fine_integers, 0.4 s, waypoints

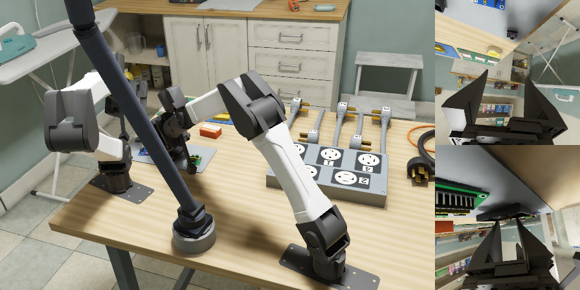R 252 268 25, 28 73 -63, -94 33 -3, 33. L 260 412 98, 66 34 -66, -45 90 2, 75. Camera -502 -434 697, 69 48 -55, 53 -85 -7
25151,26786,2529,-13583,18884,6135,3319,26008,41218,9820,-5191,22530,2585,7482

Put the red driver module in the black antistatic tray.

24889,25981,9227,-13387,18632,6314,6273,26008,41216,9819,-5194,22544,2579,7479
